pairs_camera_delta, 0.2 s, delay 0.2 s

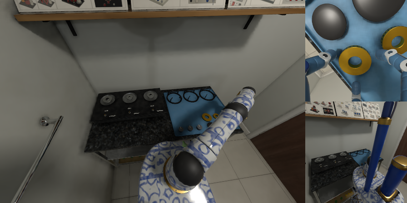R 632 103 863, 1 66 76, -61 -59 52, 76, tips 0 -47 146, 40 23 147, -40 23 147. Base. Camera 761, 0 -65 -76

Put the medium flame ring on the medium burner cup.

position x=+2 y=+4 z=+7 rotation rx=+0.0 ry=+0.1 rz=-0.1 thumb thumb_x=+0 thumb_y=+1 thumb_z=+1 index index_x=+0 index_y=+0 index_z=+0 middle middle_x=+0 middle_y=+0 middle_z=+0 | base forward=+0 left=+0 turn_left=+0.0
